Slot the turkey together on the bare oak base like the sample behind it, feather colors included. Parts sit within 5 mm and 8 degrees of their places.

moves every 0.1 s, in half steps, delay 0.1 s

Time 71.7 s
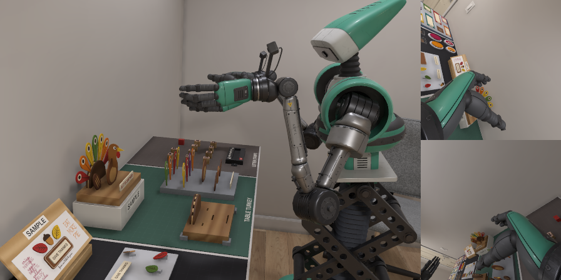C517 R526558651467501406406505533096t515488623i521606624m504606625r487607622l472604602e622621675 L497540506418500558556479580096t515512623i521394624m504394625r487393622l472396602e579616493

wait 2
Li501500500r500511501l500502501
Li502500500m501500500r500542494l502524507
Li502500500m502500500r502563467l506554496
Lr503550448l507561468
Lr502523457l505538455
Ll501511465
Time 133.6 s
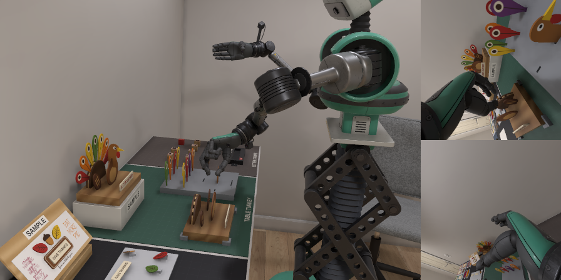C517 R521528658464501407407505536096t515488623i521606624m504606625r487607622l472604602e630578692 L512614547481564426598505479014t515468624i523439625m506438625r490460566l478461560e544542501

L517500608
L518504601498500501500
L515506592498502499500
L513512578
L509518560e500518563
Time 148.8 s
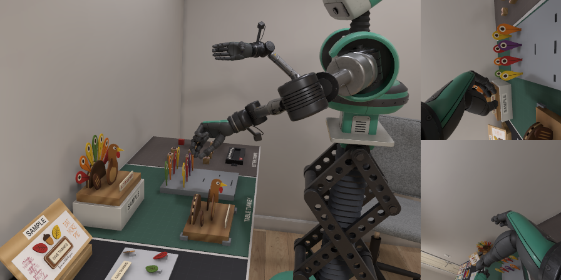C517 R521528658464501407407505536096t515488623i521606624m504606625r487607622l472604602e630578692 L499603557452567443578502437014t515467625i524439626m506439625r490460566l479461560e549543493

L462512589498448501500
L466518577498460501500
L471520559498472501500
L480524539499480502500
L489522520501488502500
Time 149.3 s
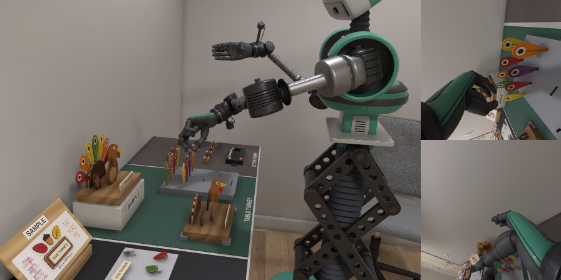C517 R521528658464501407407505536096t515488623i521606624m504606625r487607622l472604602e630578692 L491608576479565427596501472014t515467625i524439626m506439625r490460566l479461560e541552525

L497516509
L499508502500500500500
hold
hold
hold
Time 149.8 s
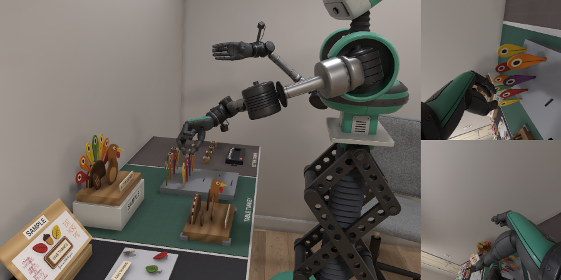C517 R521528658464501407407505536096t515488623i521606624m504606625r487607622l472604602e630578692 L490611578481565427597501476014t515467625i524439626m506439625r490460566l479461560e541553527

hold
L498512499501498504500
L498528499502496506500
L500538500499498504500
L500540500499500502500
L500534500501500502500
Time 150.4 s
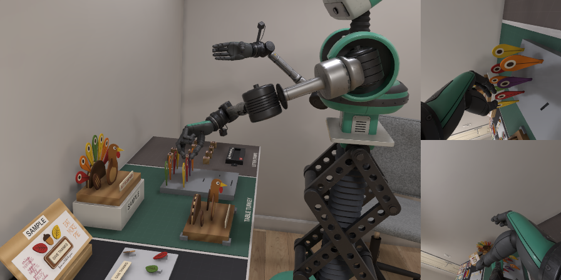C517 R521528658464501407407505536096t515488623i521606624m504606625r487607622l472604602e630578692 L489617578480565426597504478014t515467625i524439626m506439625r490460566l479461560e542557529

L500524500e502504506
L500510500
hold
hold
Lt500494500i500506500m500505500
hold
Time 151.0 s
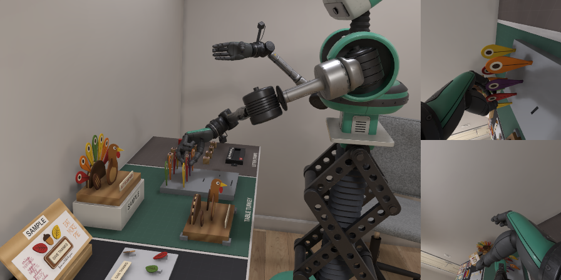C517 R521528658464501407407505536096t515488623i521606624m504606625r487607622l472604602e630578692 L489621578480565427597505478013t515467625i524439626m506439625r490460566l479461560e542558530

Lt500494500i499507500m500505500
Lt500494500i499507500m500505500
Lt500495500m500505500
Lt500497499i500503499m500501500
Lt501490496i499505498m500503498r500500499l500500499
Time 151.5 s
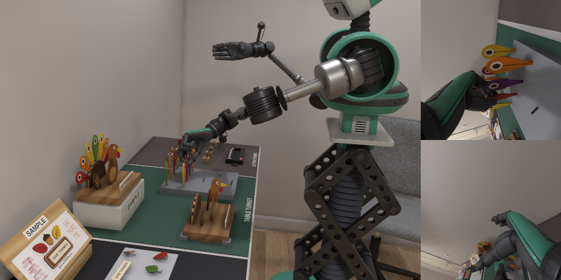C517 R521528658464501407407505536096t515488623i521606624m504606625r487607622l472604602e630578692 L489621578480565427597505478000t515461626i524447626m506446626r490460566l479461560e542558530

Lt502483493i498508497m500506496r500500497l500500497
Lt503479491i497510495m499508495l501500497
Lr500500497
Li497511496m499508496r500500497l501499498
Lt503481493l500500498
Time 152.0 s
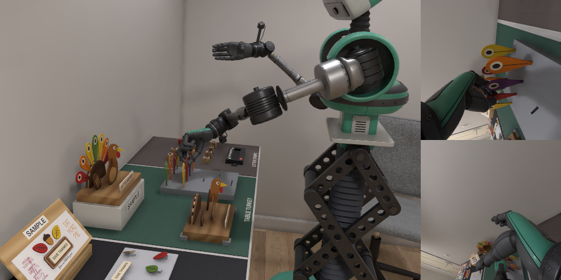C517 R521528658464501407407505536096t515488623i521606624m504606625r487607622l472604602e630578692 L489621578480565427597505478000t515459624i523447626m505446625r490460562l479461557e542558530

L500492500r500500497l500500498
L500478500i498512495r500500497l500500498
L500460500502500499500
L502444499506500498500i497511495r500499498l500499498
L502426493512498497500
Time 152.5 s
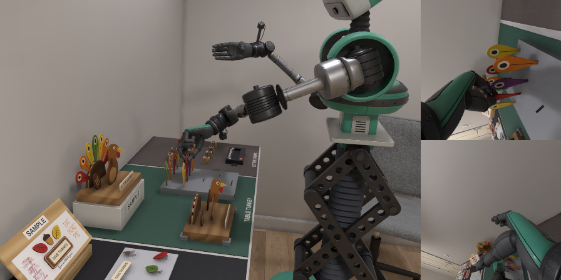C517 R521528658464501407407505536096t515488623i521606624m504606625r487607622l472604602e630578692 L489615578480566427597505477000t515460625i525448626m506446625r490460559l479460553e541555527

L500412485516498497500
L501420460520500496500r500499499l500499499e499460425
L503446426524500495500e513466396
L502468401525498495500e532474376
L502484389528498496500r499499499l500500499e552480372
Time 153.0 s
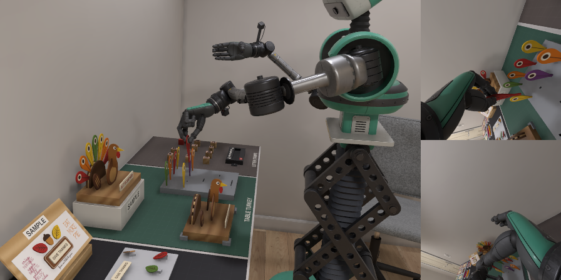C517 R521528658465500407407505535096t515488623i521606624m504606625r487607622l472604602e630579692 L490597567483578440598505479000t514459625i523448626m506446625r490459557l478458552e544546504

L504492388530498495500e567478374
L504498388532498495500e579474381
L504498388532500495500e591470392
L504498388534500494500e599464404
L504500386534498494500e603458417
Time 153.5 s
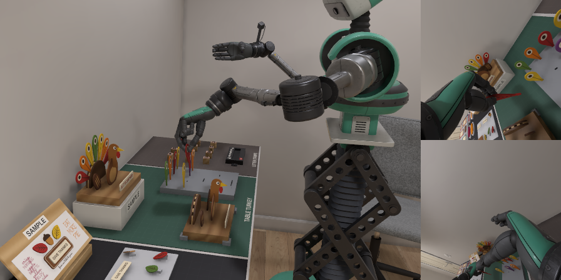C517 R521528658465501407407505535096t515488623i521606624m504606625r487607622l472604602e630579692 L491596541487592463598507481000t514459625i523448626m506446625r490458556l478459551e561540478

L504502386534498494500
L502504389534500496500
L502510389534500496500
L503516391532498497500
L504526393530498497500
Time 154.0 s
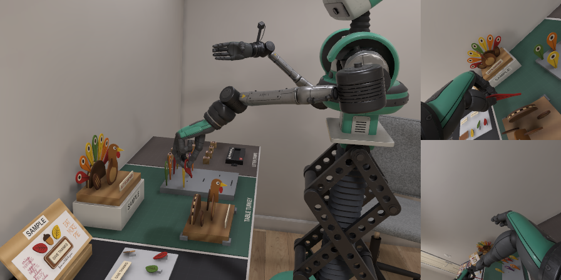C517 R521528658464501407407505535096t515488623i521606624m504606625r487607622l472604602e630579693 L492598509492600496599507484000t514459625i523448626m506446625r490458556l478459551e590528461

L504534401529500498500
L503538412525500499500
L503540420520500498500
L505544425518500499500
L504546436516500499500
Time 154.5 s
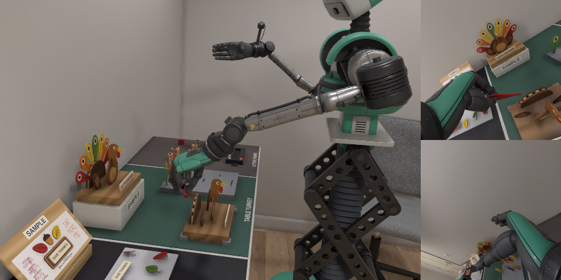C517 R521528658464501407407505536096t515488623i521606624m504606625r487607622l472604602e630579693 L492608485495598519599508487000t514459625i523448626m506446625r490458556l478459551e594527460

L504546457513500500500
L505540482509500502500
L507528502504500501500
L504514513502500499500
L503504512
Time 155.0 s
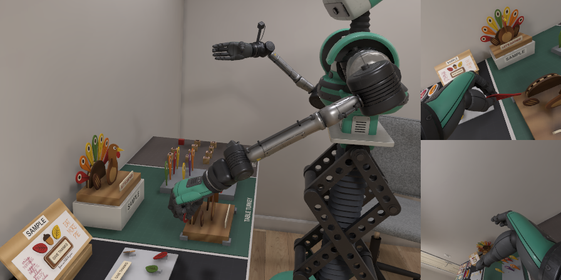C517 R521528658464501407407505536096t515488623i521606624m504606625r487607622l472604602e630579693 L494619478494596528599509488000t514459625i523448626m506446625r490458556l478459551e591530460

hold
L500500500
hold
Li498510496m500509495r500502501
hold
hold
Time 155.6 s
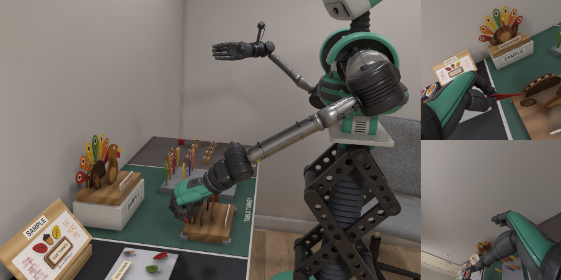C517 R521528658464501407407505536096t515488623i521606624m504606625r487607622l472604602e630579693 L494619479495596528599509488000t514459625i524448626m506446625r490459557l478459551e591530460

Lr500502501
hold
Lr500502501
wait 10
L501500504501498498500
L500502506501494496500
L498504507501494496500
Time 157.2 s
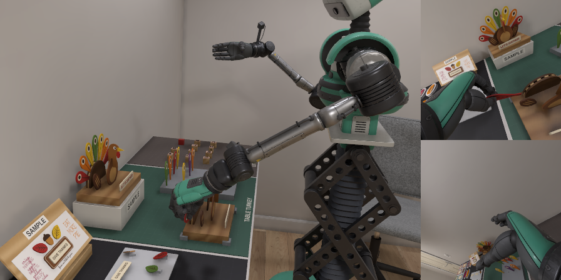C517 R521528658464501407407505536096t515488623i521606624m504606625r487607622l472604602e630579693 L494619480495596528599508489000t515459625i524448626m507446625r490462558l478459551e591530461

L498504509501494496500
L500502508501494496500
L500502508501494496500
L500502506
L502502506
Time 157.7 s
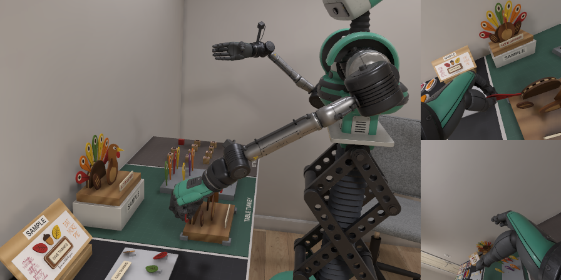C517 R521528658464501407407505536096t515488623i521606624m504606625r487607622l472604602e630579693 L494620482498596529600504495000t515459625i524448626m507446625r490462558l478459551e590530461

L501502504
L501502504
L502502506
L502502506
L501502504
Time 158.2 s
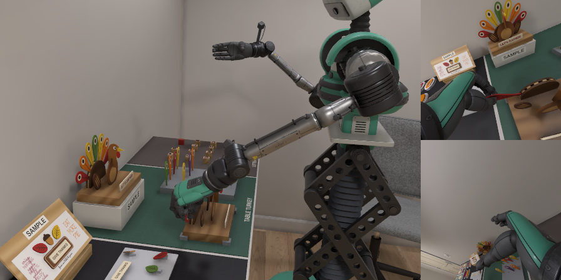C517 R521528658464501407407505536096t515488623i521606624m504606625r487607622l472604602e630579693 L494621483498596529600504495000t515459625i524448626m507446625r490462558l478459551e590530461

L500502506
L501504510
L501504512
L501504512
L501504512
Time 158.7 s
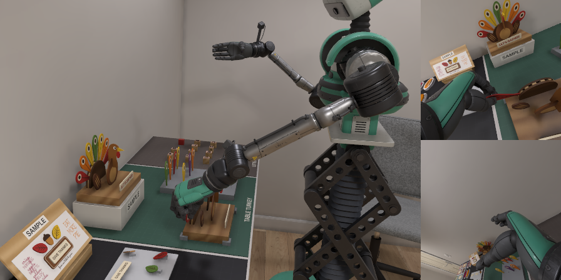C517 R521528658464501407407505536096t515488623i521606624m504606625r487607622l472604602e630579692 L494622485498596529600504495000t515459625i524448626m507446625r490462558l478459551e590531461

L501504512
L501504512
L503504512
L503504510
L502504506
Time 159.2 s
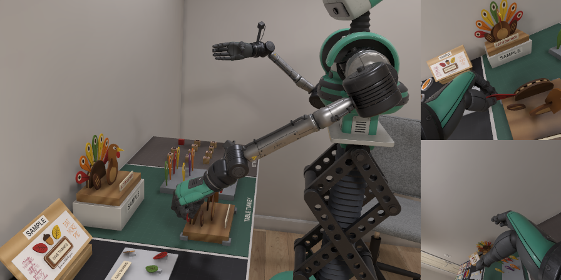C517 R521528658464501407407505536096t515488623i521606624m504606625r487607622l472604602e630579693 L495623488498596529600504495000t514459625i524448626m507446625r490462558l478459551e590531461

hold
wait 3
Lt502490497i499505498m500505498
Lt499500500i500501500m500501500
Lt500501500i500499500m500499500
Lt500501500i500498500m500498500
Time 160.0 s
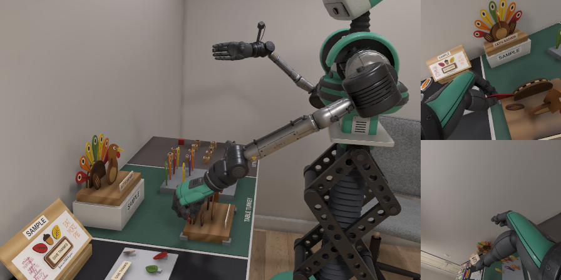C517 R521528658464501407407505536096t515488623i521606624m504606625r487607622l472604602e630579693 L495623488498596529600504495000t514462625i524447626m507445625r490462558l478459551e590531461

Lt500501499i500497499m500498499
Lt500502500i500497500m500497500
Lt501507500i500493500m500493500r500499503l500501503
Lt501506500m500495500r500500503
Lm499498500r500498505l501502506
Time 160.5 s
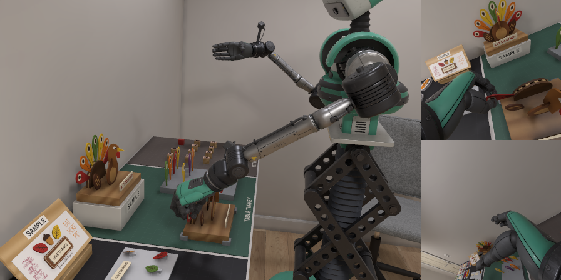C517 R521528658464501407407505536096t515488623i521606624m504606625r487607622l472604602e630579693 L495623488498596529600504495013t515467625i524440626m507438625r490462560l478459553e590531461

Lt500501500r500499504
Ll500500503
Lr500500502l500500502
Lr500499501
Lr500499501
L501490496r500499501l501500501
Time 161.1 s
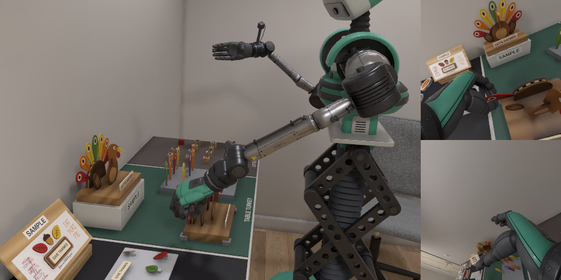C517 R521528658464501407407505536096t515488623i521606624m504606625r487607622l472604602e630579693 L495623488498596529600504495015t515468625i524439626m506439625r490460565l478461558e590531461

L500476487
L497462490498500499500
L493448504496500499500
L488450531489500499500
L485468561483502499500
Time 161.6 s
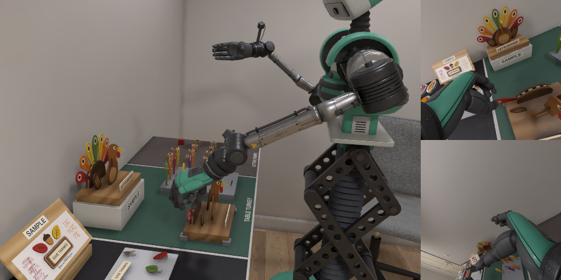C517 R521528658464501407407505536096t515488623i521606624m504606625r487607622l472604602e630579693 L494613489498597525600503495014t515468625i524439626m506439625r490460566l479461559e593528460

L480480581477504501500
L477486597471504502500
L475488605468504503500
L476490607464504504500e427528530
L477490605461504503500
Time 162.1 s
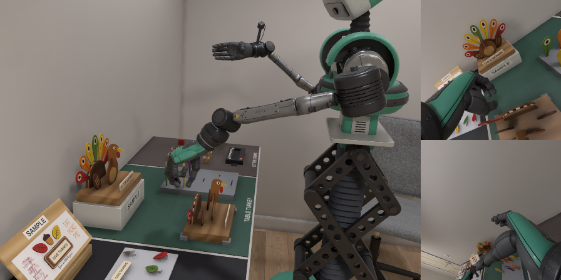C517 R521528658464501407407505536096t515488623i521606624m504606625r487607622l472604602e630578693 L488610514497600498599502490014t515468625i524439626m506439625r490460566l479461559e580534464

L478488602460504506500
L482494601462504505500
L481494599462506505500
L481496597461506503500
L481496599461504503500e417522600
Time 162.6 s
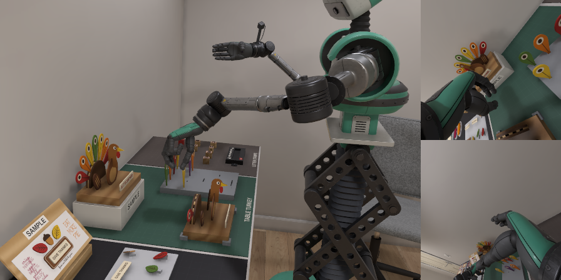C517 R521528658464501407407505536096t515488623i521606624m504606625r487607622l472604602e630578692 L483607539492593463599503484014t515468625i524439626m506439625r490460566l479461559e557543482

L480494602462504505500e422516611
L479494606462506507500e434516622
L481496610464506506500e445516631
L483498605469504507500e461512630
L485504596473504506500e476512622
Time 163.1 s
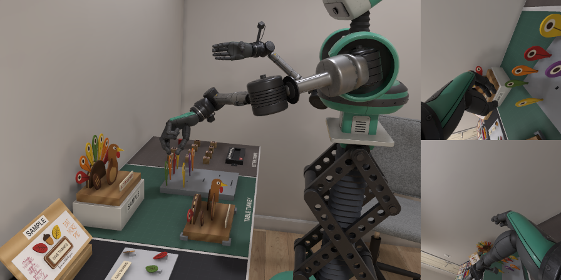C517 R521528658464501407407505536096t515488623i521606624m504606625r487607622l472604602e630579692 L477606566485575435598502480014t515468625i524439626m506439625r490460566l479461559e540547515

L488510579480504504500
L490518559486504502500
L492520536492502502500
L497520518497502503500
L499514504499502502500
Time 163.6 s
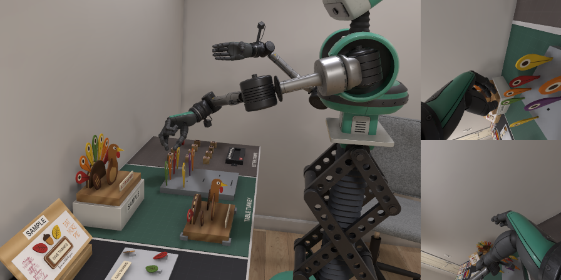C517 R521528658464501407407505536096t515488623i521606624m504606625r487607622l472604602e630579693 L474609580482566427597502478014t515468625i524439626m506439625r490460566l479461559e539550535

hold
hold
hold
hold
L502514499501500502500
L502530499
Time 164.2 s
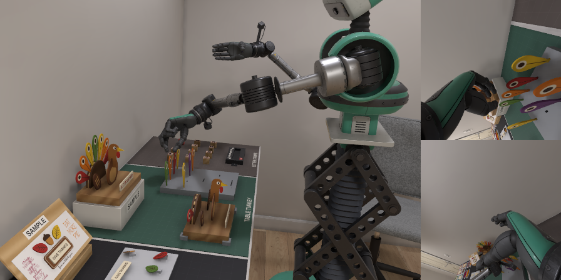C517 R521528658464501407407505536096t515488623i521606624m504606625r487607622l472604602e630579693 L475611580481565427597503477014t515468625i524439626m506439625r490460566l479461559e540551535

L502542499501500502500
L500542500501500504500
L502536499
L500524500
L500514500
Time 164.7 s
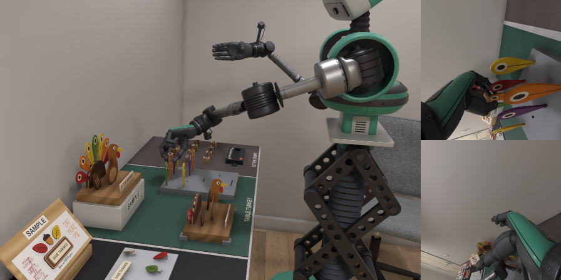C517 R521528658464501407407505536096t515488623i521606624m504606625r487607622l472604602e630579693 L475621580480565427597505477014t515468625i524439626m506439625r490460566l479461559e542556538

hold
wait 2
Lt500494500i499506500m500504501
hold
Lt500494500i500507500m500505500
Lt500494499i500507499m500506499
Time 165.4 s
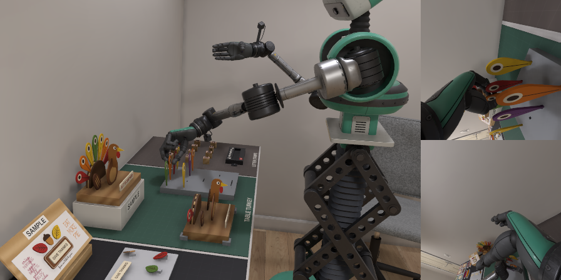C517 R521528658464501407407505536096t515488623i521606624m504606625r487607622l472604602e630579693 L475622580480565427597505477007t515464625i524443626m506442626r490460566l479461559e542556538

Lt500494499m500506499
Lt500498499i500502499m500501499
Lt501490497i499504498m500502498r500500499
Lt502483494i498507497m500505497r500500497l500500497
Lt502480492i497509496m500508496
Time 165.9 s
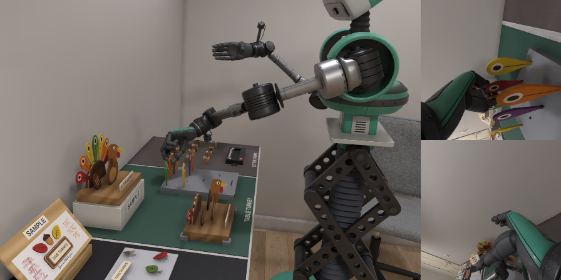C517 R521528658464501407407505536096t515488623i521606624m504606625r487607622l472604602e630579693 L475622580480565427597505477000t515460624i524447625m506445625r490460566l479461559e542556538

Li497510496r500500497
Lr500500497l501499498
Ll501499498
Lr500500497l501499498
Lr500500497l500500498
hold
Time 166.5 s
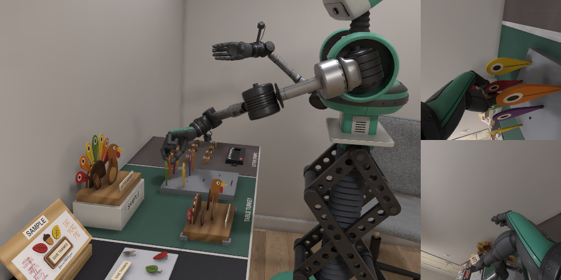C517 R521528658464501407407505536096t515488623i521606624m504606625r487607622l472604602e630579693 L475622580480565427597505477000t515459624i524447625m507445625r490460560l479460554e542556538

Lm498509496r500499497l500500498
hold
hold
L500492500t503482493m500508496r500499499l500499499
L500478500
L503464491e490476480
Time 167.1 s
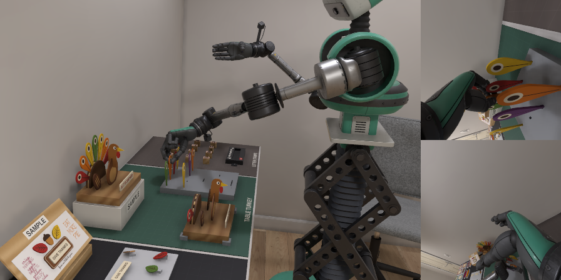C517 R521528658464501407407505536096t515488623i521606624m504606625r487607622l472604602e630579693 L475621580480565427597505477000t515459624i524447625m505446625r490459557l479459552e542556538

L507458475504500499500r499499499
L510460451510500497500
L515468425513498496500
L516474406518498497500
L517480397522498496500
